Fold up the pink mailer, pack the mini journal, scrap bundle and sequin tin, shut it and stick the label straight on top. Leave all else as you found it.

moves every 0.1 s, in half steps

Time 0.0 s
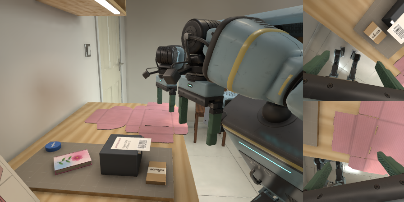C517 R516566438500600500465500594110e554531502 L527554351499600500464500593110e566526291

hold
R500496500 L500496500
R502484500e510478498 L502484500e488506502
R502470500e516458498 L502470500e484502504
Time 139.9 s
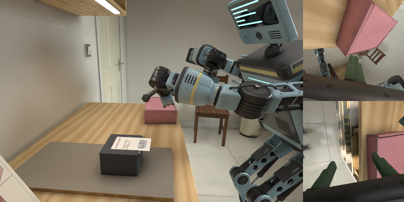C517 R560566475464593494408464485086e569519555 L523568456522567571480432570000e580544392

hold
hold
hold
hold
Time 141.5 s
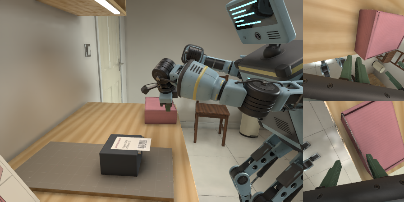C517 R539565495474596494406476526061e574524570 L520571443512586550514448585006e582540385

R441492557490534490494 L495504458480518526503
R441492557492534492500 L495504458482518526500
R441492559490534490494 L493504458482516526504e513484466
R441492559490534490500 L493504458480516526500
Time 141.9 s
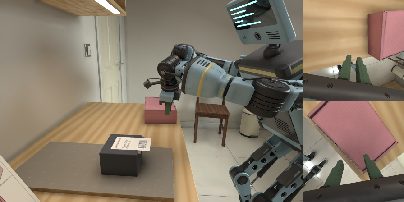C517 R527563508480598493415486550049e577524575 L518572434500593536533466588010e584537378

R441492559490534490494 L493502458479518528500
R441492557490534492500 L495504458480518526503
R441492555490534492493 L493502458480516526500
R441494557490534490500 L493500458482516526500
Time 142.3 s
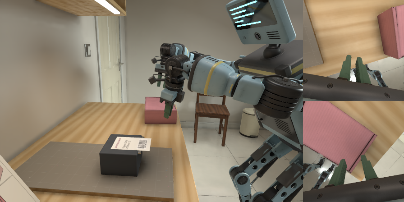C517 R516561518485598490427495569036e577526577 L517572426488596524548484586013e587535371

R441494557490534490494 L493502458482518526500
R441492557490534492500e490492484 L493502458480518526500
R445492553492532492500 L493500460479516528504
R465494533496520496500 L493500460481516528500
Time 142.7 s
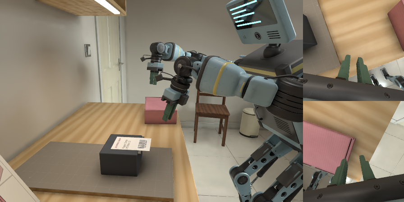C517 R503560532490598486449507585030e575525573 L516572416469594512561510579017e591535364

L493502458482516526500
R500500500500500500500 L491500458480516526500
L493498460480518526504
L493498460480518526500
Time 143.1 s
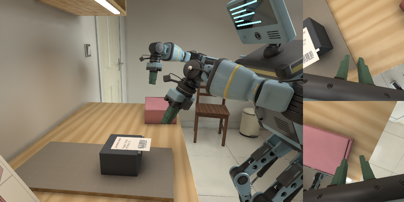C517 R502560532490598486449507586030e575525572 L514572407452588503566533567021e597535356

L491498460482516526500e531496465
L491498460482516526500e531498467
L493498460482516526503
L493500462480518526500
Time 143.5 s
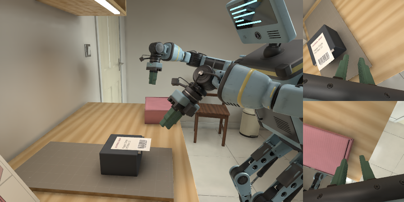C517 R502560532490598486449507586030e575525572 L513572400438579499566552555024e603536349

L493498462479518528500
L493496462479516528500
L493496460482516526503
L493496462482516526500
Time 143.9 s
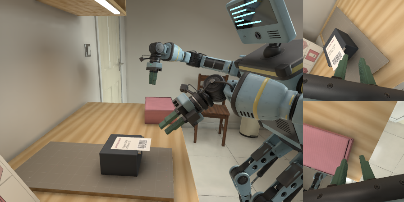C517 R502560532490598486449507586030e575525572 L511571390422563498558573535027e611538342

L493496462480516526500
L495496462480518526500
L495494462481518528505
L495494462481516528500
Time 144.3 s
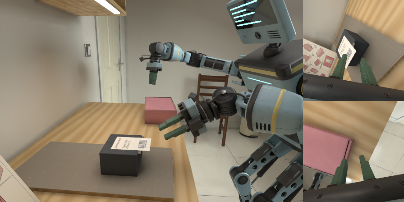C517 R502560532490598486449507586030e575525572 L510570383411546501546588516032e619542337

L495496464480516526500
L495496464480516526500
L495494466482516526500
L498496480490510516500
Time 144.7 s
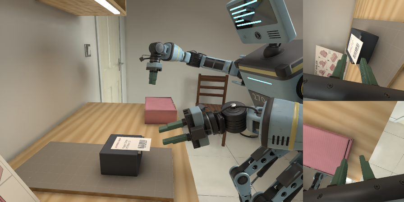C517 R502560532490598486449507586030e575525572 L509569376405530506530595499032e626545333

hold
L500500500
L500500500500500500500
hold
L500500500
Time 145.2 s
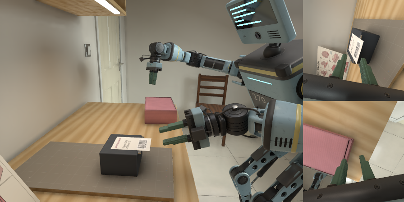C517 R502560532490598486449507586030e575525572 L509569375405529507529596498032e627545332

R498498500
hold
hold
hold
L478516504500502500500
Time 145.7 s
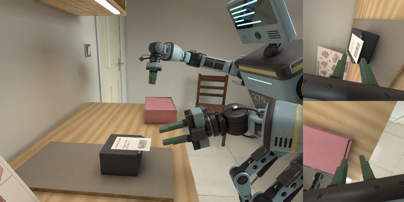C517 R502560532490598486449507586030e575525572 L509569375405529507529596498032e627545332

L458532507
L452534509500502500500
L456526507500502500496e462504521
L464518505e468504519
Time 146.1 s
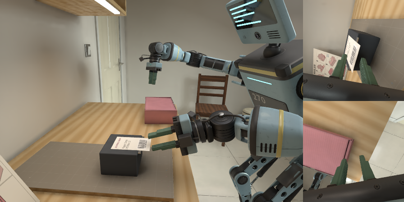C517 R502560532490599486449507586030e575525572 L501575377405529508529596498032e619548337

L470510505e476504516
L482506502
L494502500
hold
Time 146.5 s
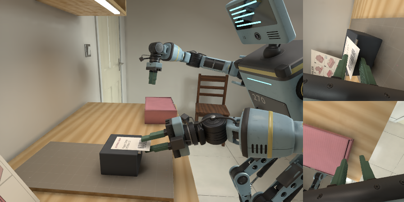C517 R502560532490598486449507586030e575525572 L496577377405529508529596497028e616549339

L500498500500500500486
L500500500
hold
hold
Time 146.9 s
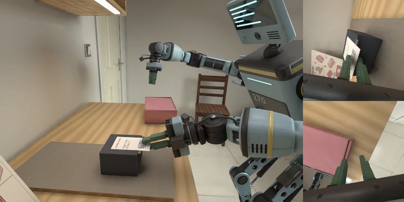C517 R502560532490598486449507586030e575525572 L496577378405529508529596497014e616549339

L500500500500500500486
hold
hold
hold
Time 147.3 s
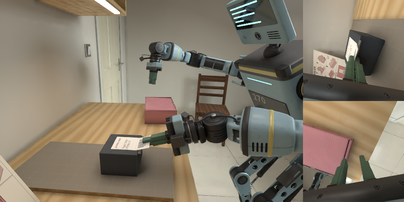C517 R502559532490598486449507586030e575525572 L496575378404528509528596497000e616549339

hold
hold
L504494500
L508474500500500498500
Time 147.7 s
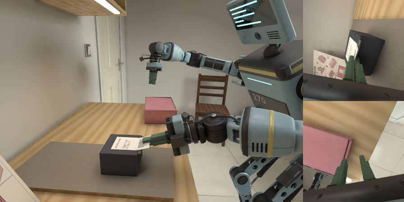C517 R502560532490598486449507586030e575525572 L496575378405528508528596497000e616548339

L514448498502500506500
L520436496502500512500
L520432496502500518500
L518436498502500522500
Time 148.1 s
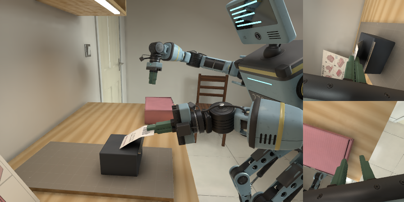C517 R502559532490598486449507586030e575525572 L499565377403522509522597498000e620546336

L512460498502500514500
hold
hold
hold
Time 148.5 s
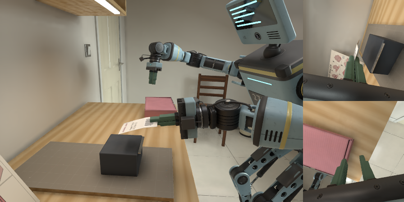C517 R502560532490598486449507586030e575525572 L501557377401514509514599499000e622547335

hold
hold
L500500502
L500502502
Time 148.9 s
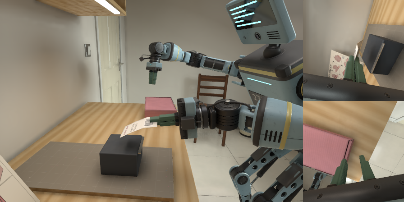C517 R502560532490598486449507586030e575525572 L501558377401514509514599499000e622547335

hold
hold
hold
R506500496 L505500542
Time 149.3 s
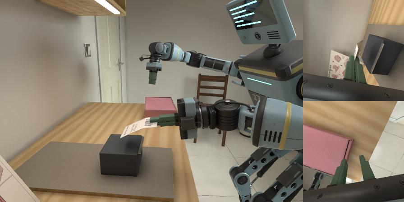C517 R502560532490598486449507586030e575525572 L501558377401514509514599499000e622547335

R512500492500498500500 L512502586500498500500
L516504608500496498500e455508529
L514504606
R500500500 L514504604500498498500
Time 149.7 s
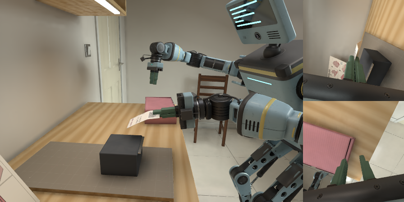C517 R503559531490598486448507585030e575525573 L503558397401515507515599499000e614549341

L516506602500498498500
L516502602500498498500e443508553
L514502604500496498500e441506559
L514502604e441508567
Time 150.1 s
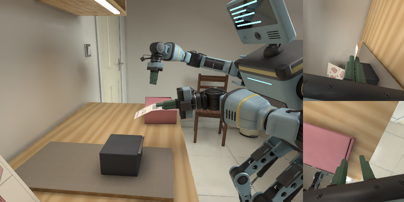C517 R504560531490599486448507585030e575525573 L507559419401516505516599500000e602551352

L516506604500498498500e445510571
L516504602498498498500
L516502602498498498500
L516504602500496496500
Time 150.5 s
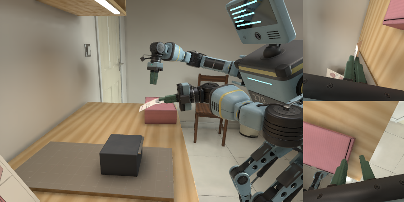C517 R503559531490598486448507585030e575525573 L510559442402517503517599499000e591554368

L516504604e458504591
L514504604500498498500e464500593
L514502602500498498500e470500597
L516502602500498498500e476502600
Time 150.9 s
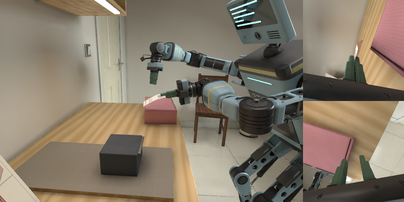C517 R503559531490598486448507585030e575525573 L513560464402519501519598500000e583555388

L516504602500498498500e482502602
L516504602500496498500e490500604
L516502602e496498606
L518502602500498498500e504498606
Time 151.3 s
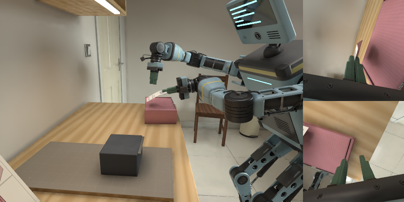C517 R503559531490598486448507585030e575525573 L516561486402520499520598500000e580555410

L516504596500498498500e510498598
L511500560
L504502520
hold
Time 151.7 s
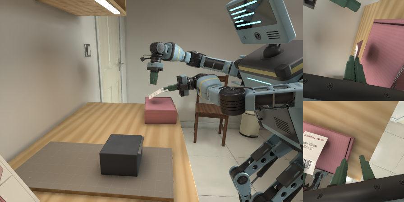C517 R504560531490598486448507585030e575525573 L519561499402521498521598501000e582554424

hold
L504520506500504500500
L508538512500508500500
L506544508
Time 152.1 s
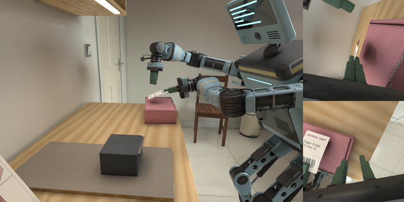C517 R504560531490598486448507585030e575525573 L519564500402521500521598500000e582557424

R498502494 L504540504
R493512462506502502500 L504536502
R487524428510502506500 L506528500
R484530410512500506500 L508526498
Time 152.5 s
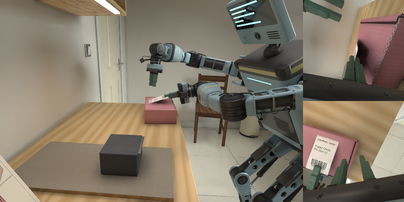C517 R502562523488599490449503586030e573526568 L520572501402521501521598500000e583561424

R482530410512502506500e475498434 L508526498
R484530412512502506500e475496428 L506516500
R484532418510502506500
R489544442506502504500
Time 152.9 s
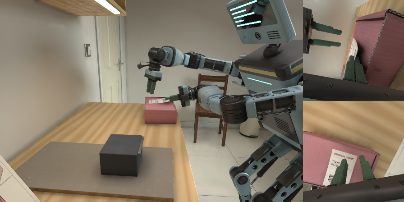C517 R498569505484599498450493586030e567526553 L522576501402521501521598500000e584563424

R495554468504500502500
R498546490
R500530498
R500512502
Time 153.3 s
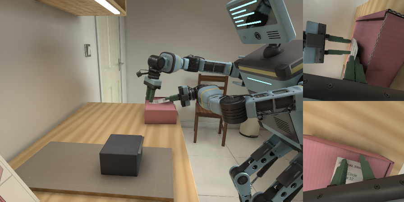C517 R498577500483599500450491586030e566530550 L522576501402521501521598500000e584563424

hold
hold
L500494500500500500514
L504486500
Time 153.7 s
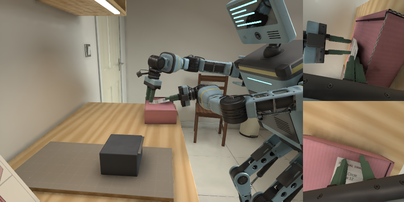C517 R498578500483598500450491586030e566530550 L522576501402521502521598500001e584562424

L524486498
L548488501e498496494
L564488505e498496498
L566492507500504500486
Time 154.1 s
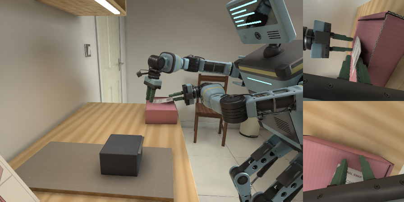C517 R498577500483599500450492586030e566530550 L527573500402521501521598500014e583562423

L546514497498500494500
L526536493498498490500
L512552492500496488500
R500506500 L504556494500496486500
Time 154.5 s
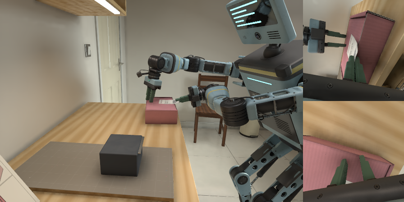C517 R498578500483599500450492586030e566530550 L536578500403525501525597500000e584566422

R516508500 L492546494
R534508501 L482548494498498488500
R546510503e513496544 L480548492
R548510503e513494542
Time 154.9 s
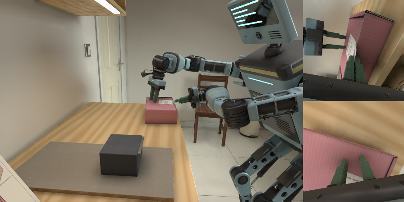C517 R503578500482598500451491586030e567530555 L536579500403524501524597501001e585567422

R548510503e511496536 Le502506496
R550512501
R548510503
R548510503
